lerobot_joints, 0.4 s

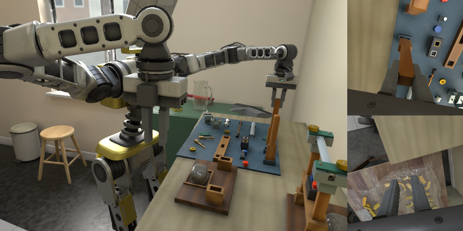R joints 142 61 -123 100 -65 99 -73, 401 -330 323, 0 0 -100, 95 30 0, 20. L joints 112 64 -103 92 -80 97 -45, 450 368 235, -1 0 -100, -95 -30 1, 20. Torso joints 465. Base. Camera 696 -662 532, -57 75 -34, 79 61 2
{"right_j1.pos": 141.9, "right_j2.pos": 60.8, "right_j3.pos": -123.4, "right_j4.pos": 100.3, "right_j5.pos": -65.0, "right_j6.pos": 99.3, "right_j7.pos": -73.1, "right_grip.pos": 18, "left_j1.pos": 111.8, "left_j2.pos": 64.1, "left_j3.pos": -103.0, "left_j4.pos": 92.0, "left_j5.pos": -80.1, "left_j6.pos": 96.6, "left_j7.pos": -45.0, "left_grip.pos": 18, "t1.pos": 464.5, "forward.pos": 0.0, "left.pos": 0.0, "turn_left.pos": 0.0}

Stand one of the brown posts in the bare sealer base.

{"right_j1.pos": 141.9, "right_j2.pos": 60.8, "right_j3.pos": -123.3, "right_j4.pos": 100.3, "right_j5.pos": -65.0, "right_j6.pos": 99.4, "right_j7.pos": -73.2, "right_grip.pos": 18, "left_j1.pos": 115.8, "left_j2.pos": 62.2, "left_j3.pos": -103.3, "left_j4.pos": 96.0, "left_j5.pos": -76.9, "left_j6.pos": 98.7, "left_j7.pos": -39.0, "left_grip.pos": 0, "t1.pos": 464.3, "forward.pos": -0.1, "left.pos": 0.0, "turn_left.pos": 0.0}
